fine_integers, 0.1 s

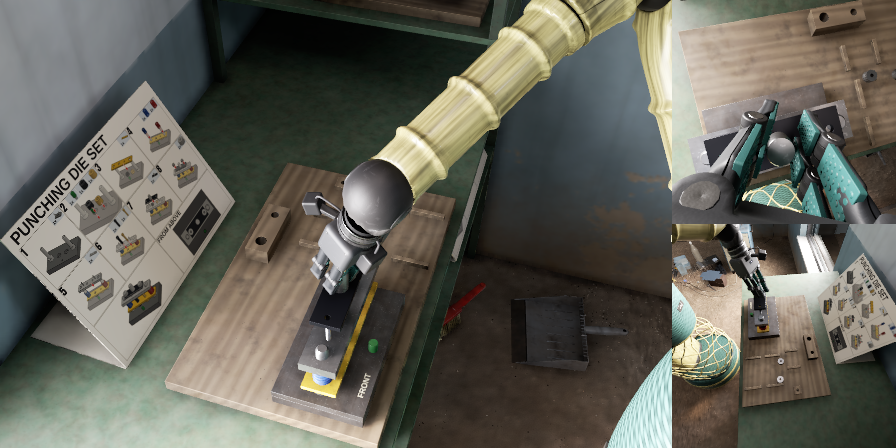R 638 -75 219, 33 -16 -93, -44 -90 0, 24. Camera 354 597 1080, 27 -64 -72, -93 -37 -1
63782,-7529,21923,29262,-6812,5511,2423

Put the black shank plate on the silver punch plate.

63715,-7471,21918,29297,-6802,5479,1321
